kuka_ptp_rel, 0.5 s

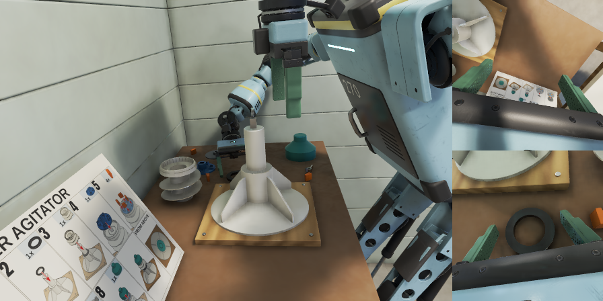R joints 88 63 -103 90 -36 47 -108, 415 -264 22, -6 78 -62, 100 8 0, 102. L joints 11 131 35 131 130 -75 53, 341 265 380, 0 0 -100, 0 100 0, 110. Torso joints 418. Base. Camera 442 800 507, 1 -93 -36, -100 3 -9

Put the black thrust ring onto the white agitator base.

R: PTP_REL {A1 -0.75, A2 -0.36, A3 0.20, A4 -0.65, A5 0.35, A6 -0.27, A7 -0.64}
R: GRIP(62.0)
